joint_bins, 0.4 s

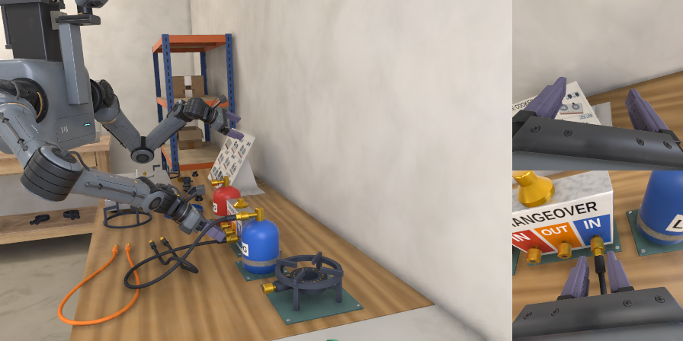R joints 61 41 -100 107 -5 -46 -93, 540 -70 884, 70 32 -64, 41 -91 0, 30. L joints 8 41 9 128 -37 -86 -143, 529 465 1144, 72 54 -43, 22 -77 -60, 94. Torso joints 458. Base. Camera 806 -1256 1344, -12 97 -21, 99 11 -3

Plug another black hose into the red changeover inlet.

139 146 126 142 112 167 110 82 128 128 128 128 128 128 128 255 128 128 128 128
